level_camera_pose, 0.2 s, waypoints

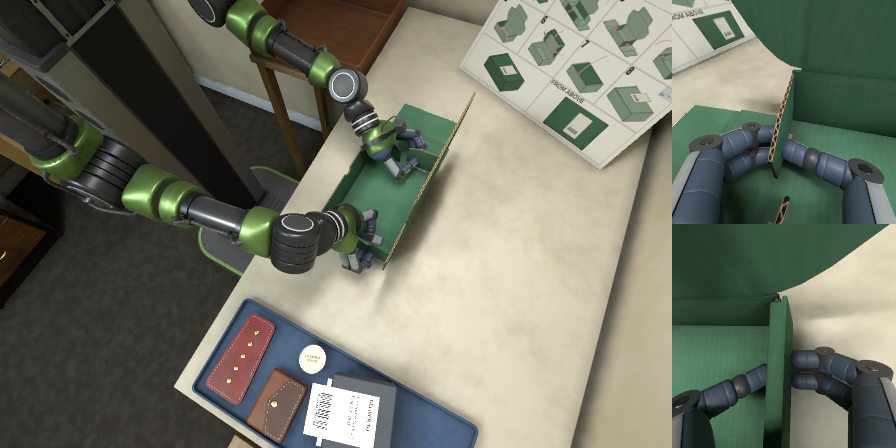R 16 688 212, 43 90 -8, -39 10 -91, 15, tips 0 -19 125, 12 14 128, -12 13 127. L 137 684 417, 81 54 -22, -33 12 -94, 0, tips 0 5 124, 12 -8 131, -12 -9 129. Base. Camera 706, -8 93 37, 100 9 0
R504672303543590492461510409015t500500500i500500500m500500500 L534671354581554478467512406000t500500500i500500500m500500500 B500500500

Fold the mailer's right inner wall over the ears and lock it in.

R504672302543590494462512408001t500516491i500489495m500491496 L534672354583551476467508406000t500489493i500513490m500513493 B500500501
